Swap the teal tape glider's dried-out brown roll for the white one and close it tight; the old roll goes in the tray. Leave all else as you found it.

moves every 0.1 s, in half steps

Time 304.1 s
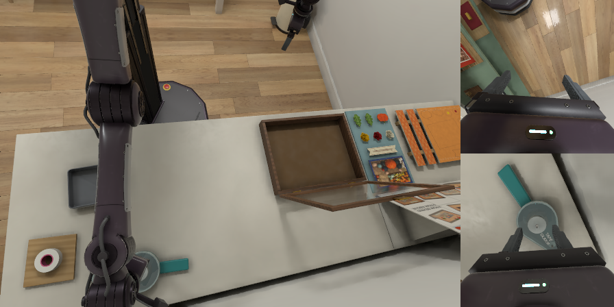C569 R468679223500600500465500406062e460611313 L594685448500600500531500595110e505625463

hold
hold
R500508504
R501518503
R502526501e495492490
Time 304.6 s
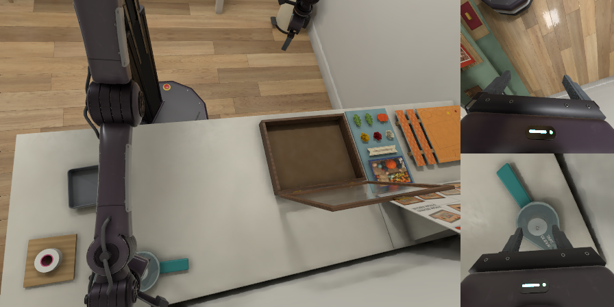C569 R469682223500600500465500406062e460611313 L594685448500600500531500595110e505625463

R502526501
R498520503
R499510502
hold
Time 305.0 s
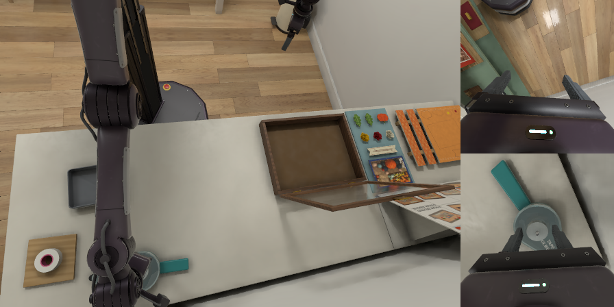C569 R469686223500600500465500406062e460610311 L594685448500600500531500595110e505626463

R501498503
R500498504500500500460
R498498503500500500460
R499498502500500500460
R499498502500500500460
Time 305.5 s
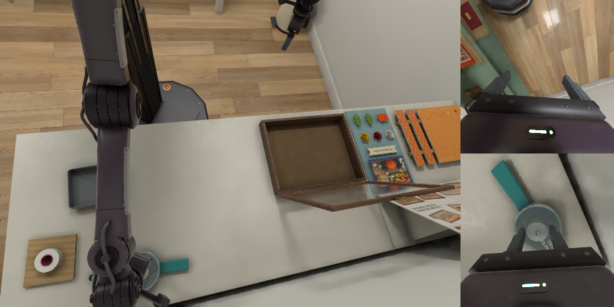C569 R469686223500600500465500406043e460610311 L594685448500600500531500595110e505626463

R498498503498500499460
R498498503498500499490
R498498503500500500490
R501498503500500500490
hold
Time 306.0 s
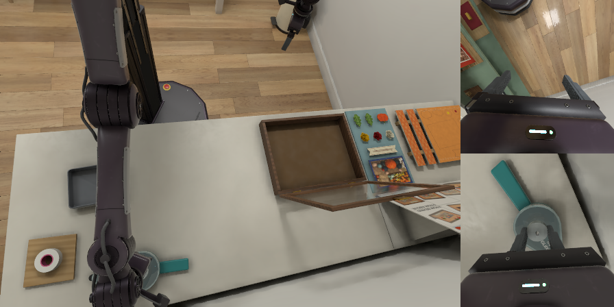C569 R469686223500600500465500406040e460610311 L594685448500600500531500595110e505626463

hold
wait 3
R498486503
R498474503
R498462503
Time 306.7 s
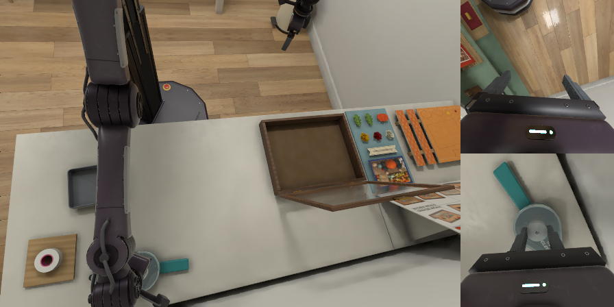C569 R469684223500600500465500406040e460611312 L594685448500600500531500595110e505626463

R499454502
R499456502
R499464502
R498476503
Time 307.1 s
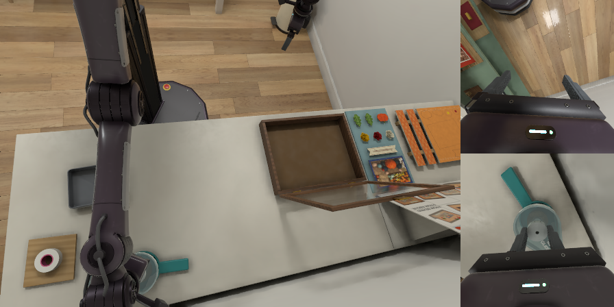C569 R469675223500600500465500406040e460612313 L594685448500600500531500595110e505626463

R498484503
R499490502
hold
hold
